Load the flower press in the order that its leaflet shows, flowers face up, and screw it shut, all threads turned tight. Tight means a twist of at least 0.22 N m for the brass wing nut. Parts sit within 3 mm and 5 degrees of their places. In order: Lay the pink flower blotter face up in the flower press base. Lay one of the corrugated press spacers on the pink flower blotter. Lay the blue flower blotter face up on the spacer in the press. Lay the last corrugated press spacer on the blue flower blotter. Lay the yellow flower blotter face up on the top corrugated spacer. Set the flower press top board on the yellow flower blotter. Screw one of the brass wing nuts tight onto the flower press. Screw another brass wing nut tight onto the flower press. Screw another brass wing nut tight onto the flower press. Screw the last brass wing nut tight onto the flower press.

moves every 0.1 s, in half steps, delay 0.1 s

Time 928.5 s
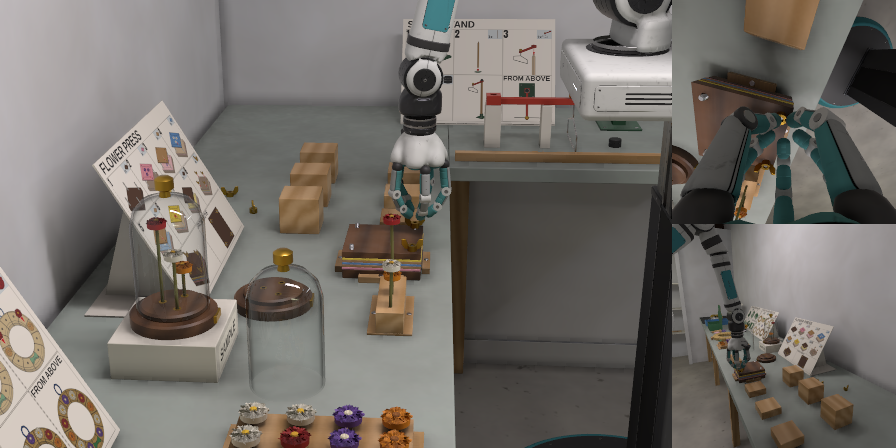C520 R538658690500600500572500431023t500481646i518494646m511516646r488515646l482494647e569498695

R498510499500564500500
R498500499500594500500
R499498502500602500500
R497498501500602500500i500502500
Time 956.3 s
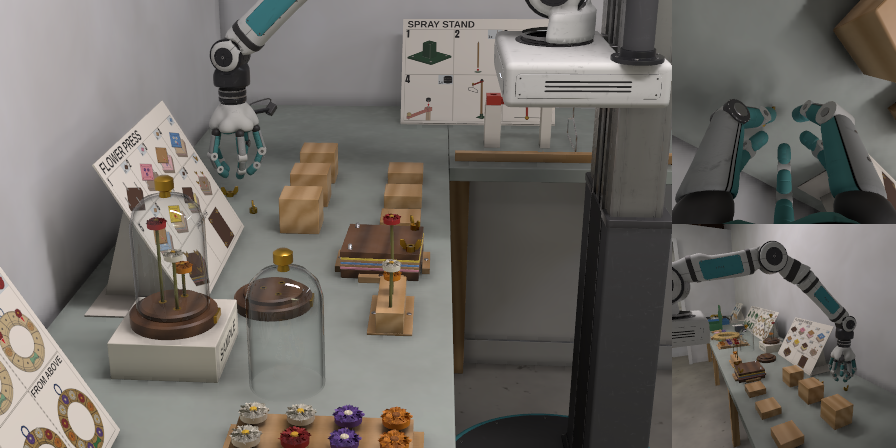C520 R444664777500600499478500402042t500471646i528491647m517524647r483523647l472491647e522537752

R482520519502452501500
R492514510502466501500
R497506501499482502500
hold
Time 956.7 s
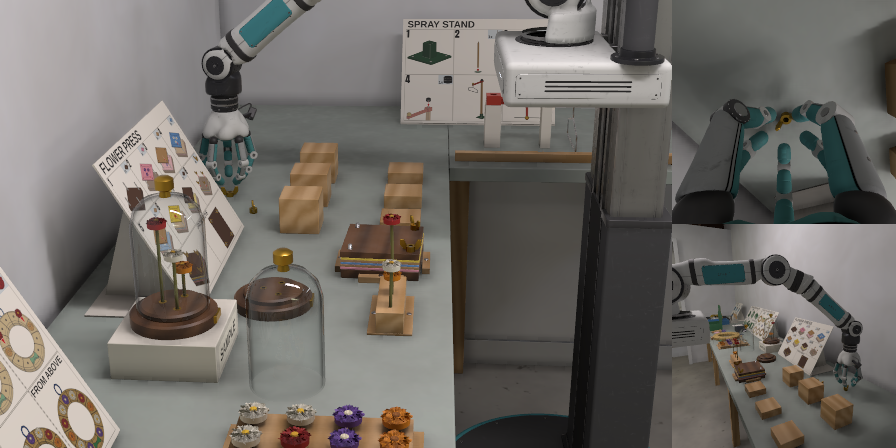C520 R440669780500600500510500401042t500471646i528491647m517524647r483523647l472491647e521548754

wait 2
R502498501
R504500501
R504510500500502500500
R506522496
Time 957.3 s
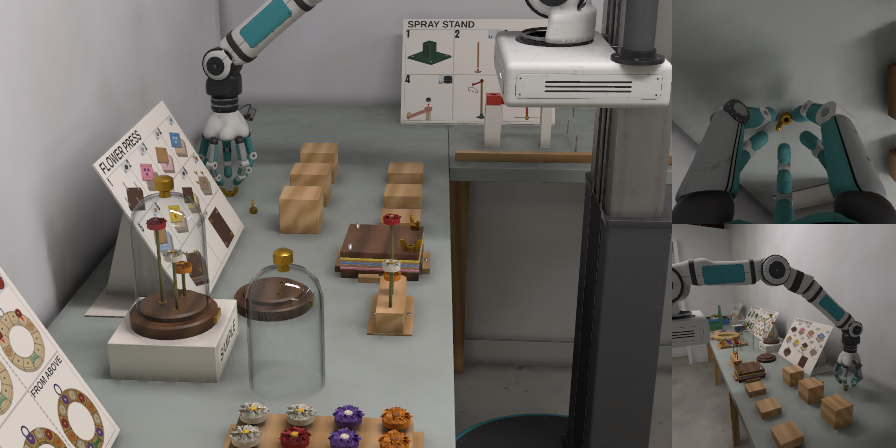C520 R440669780500600500511500401042t500471646i528491647m517524647r483523647l472491647e521548754

R505528498
R503528499
R502522501
R502514501
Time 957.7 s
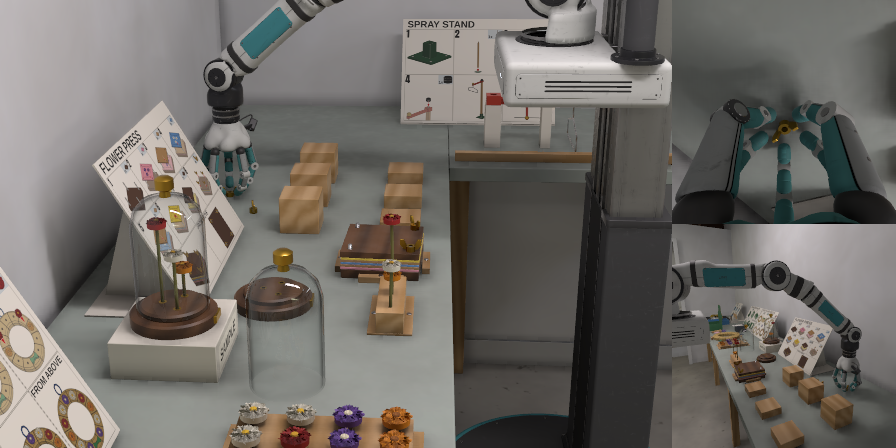C520 R441675780500600499510499401042t500471646i528491647m517524647r483523647l472491647e520553754

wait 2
R503500499
hold
Rt500501500i498501500m499498500r501498500l502500500
Rt500505500i494502500m497495500r503496500l505501500
